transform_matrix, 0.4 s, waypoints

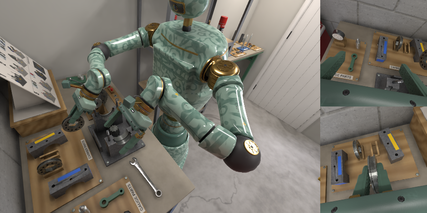R 601 -23 1001, 67 1 -75, 0 -100 -1, 15. L 502 204 1080, 74 0 -67, 1 -100 1, 110. Base. Camera 589 499 1501, -48 -55 -68, -81 57 11
right matrix: 0.746 0.003 0.666 0.601 -0.002 -1.000 0.007 -0.023 0.666 -0.006 -0.746 1.001; gripper: 0.015
left matrix: 0.674 0.007 0.739 0.502 0.010 -1.000 0.001 0.204 0.739 0.007 -0.674 1.080; gripper: 0.110
base: 0.000 0.000 0.000

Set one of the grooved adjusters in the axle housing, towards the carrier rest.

right matrix: 0.748 0.002 0.664 0.473 -0.002 -1.000 0.005 -0.031 0.664 -0.005 -0.748 1.011; gripper: 0.000
left matrix: 0.673 0.008 0.739 0.501 0.010 -1.000 0.002 0.203 0.739 0.006 -0.674 1.079
